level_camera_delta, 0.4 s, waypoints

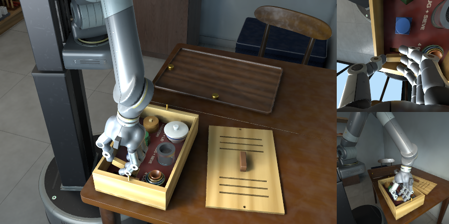R -141 834 774, -21 98 7, 93 22 -30, 36, tips 0 -29 175, 30 24 177, 0 31 178, -30 24 177. Base. Camera 936, 0 64 77, 100 -1 0

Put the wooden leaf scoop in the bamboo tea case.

R500527500500500500485t500505499i500500500m500492498r500500500 B500500500
